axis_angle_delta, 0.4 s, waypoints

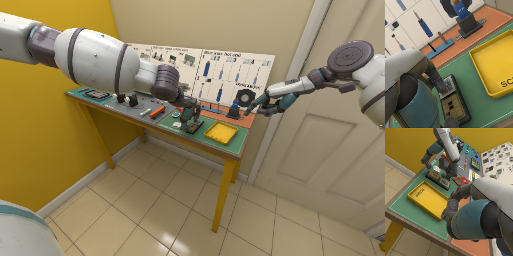R 794 74 105, -1 11 -99, -7 99 11, 0, tips 44 96 117, 40 136 150, 7 50 80. L 684 353 27, 2 0 -100, -100 -9 -2, 28, tips 24 -24 135, 25 -91 135, 8 -54 93. Camera 248 49 399, 67 45 -59, 56 -83 0

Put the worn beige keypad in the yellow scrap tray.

right position: 0.0 0.0 0.0; thumb: 0.0 0.0 0.0; index: 0.0 0.0 0.0; middle: 0.0 0.0 0.0
left position: -0.1 0.0 -0.5; rotation: -0.98 0.20 -0.06 0.5; gripper: 2.8; thumb: 0.1 -0.1 -0.2; index: 0.0 0.0 0.1; middle: 0.0 -0.1 0.1
